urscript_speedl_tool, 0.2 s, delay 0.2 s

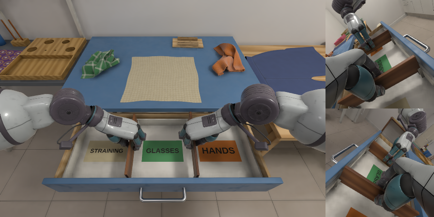R 109 515 271, -7 99 12, -100 -7 0, 2, tips 20 46 153, 33 68 154, 8 69 154. L -115 534 274, 10 99 5, -99 10 -4, 2, tips 21 -48 153, 34 -70 154, 10 -71 154. Base. Head 0 50. Camera 599, 0 77 64, 100 0 0

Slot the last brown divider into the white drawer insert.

speedl(in_tool([0.004, 0.003, 0.015, 0.00, 0.02, 0.00]), a=5) # right
rq_move(255) # right
set_thumb([0.000, 0.000, 0.000]) # right
set_index([0.000, 0.000, 0.000]) # right
set_middle([0.000, 0.000, 0.000]) # right
speedl(in_tool([0.000, 0.000, 0.000, 0.00, 0.00, 0.00]), a=5) # left
rq_move(255) # left
set_thumb([0.000, 0.000, 0.000]) # left
set_index([0.000, 0.000, 0.000]) # left
set_middle([0.000, 0.000, 0.000]) # left
set_base([0.000, 0.000, 0.00])
set_head([0.00, 0.00])
